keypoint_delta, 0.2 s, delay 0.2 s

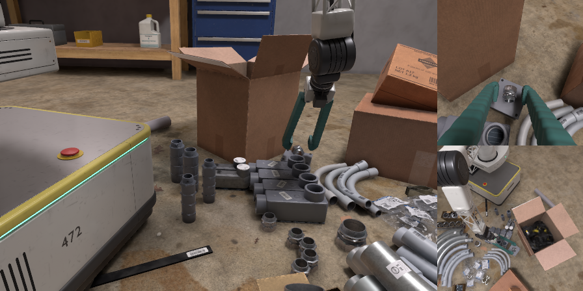R 301 426 1049, 5 81 58, 100 0 -8, 60. Camera 545, 1 39 92, 100 -2 0

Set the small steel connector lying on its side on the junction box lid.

R498441463490501500510501499
